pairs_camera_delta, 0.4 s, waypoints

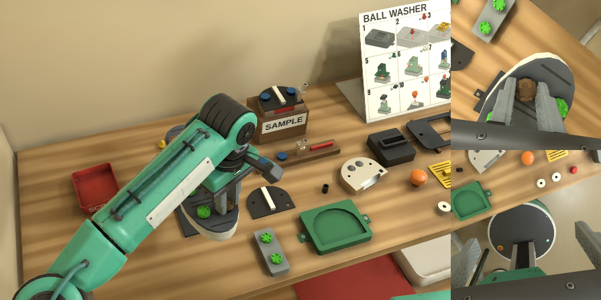R 466 -125 864, 0 69 72, 99 -9 9, 110. L 4 99 908, 0 69 72, -71 51 -48, 23. Base. Camera 934, 0 -69 -72

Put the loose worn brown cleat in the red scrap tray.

R: position x=+0 y=+0 z=+0 rotation rx=+0.1 ry=-0.1 rz=+0.1 | L: position x=+1 y=-2 z=-2 rotation rx=-0.1 ry=-33.0 rz=-34.7 grip=-23 | base forward=+0 left=+0 turn_left=+0.0
